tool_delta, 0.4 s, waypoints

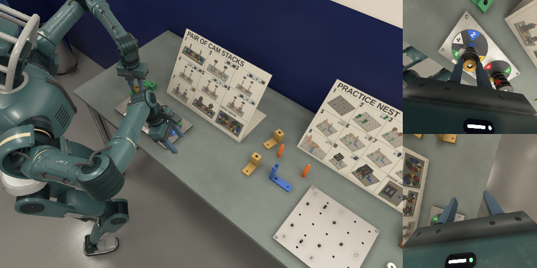R -87 877 606, 43 90 -10, -25 1 -97, 60. L -267 907 900, 0 100 0, 98 0 -21, 29. Base. Camera 1038, 0 81 59, 100 0 0

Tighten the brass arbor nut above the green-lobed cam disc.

R500500500499500500501 L500500500500500603490 B500500500
